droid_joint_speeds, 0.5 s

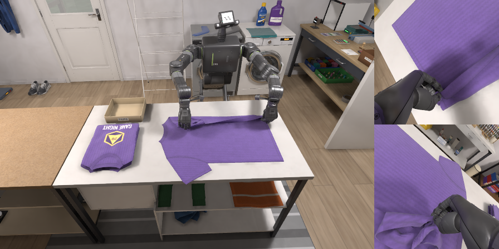R joints 100 25 -93 39 -92 69 -165, 688 -277 49, -27 0 -96, 96 0 -27, 0, tips 16 52 119, 23 58 127, 4 51 124, -12 48 122, -27 50 109. L joints 89 17 -61 36 63 -99 16, 610 223 34, -62 0 -79, -79 -1 62, 0, tips 16 -46 122, 27 -56 126, 4 -56 126, -12 -50 122, -27 -52 109. Torso joints 183. Base. Camera 1691 -270 925, -76 -1 -65, 1 100 -3

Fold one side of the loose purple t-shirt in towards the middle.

[-0.06, -0.07, 0.02, -0.15, -0.01, -0.11, -0.06, 1.00, 0.000, 0.000, 0.000, 0.000, 0.000, 0.000, 0.000, 0.000, 0.000, 0.000, 0.000, 0.000, 0.000, 0.000, 0.000, 0.00, -0.02, 0.00, -0.05, -0.01, 0.02, -0.03, 1.00, 0.000, 0.000, 0.000, 0.000, 0.000, 0.000, 0.000, 0.000, 0.000, 0.000, 0.000, 0.000, 0.000, 0.000, 0.000, 0.000, 0.000, 0.000, 0.000]
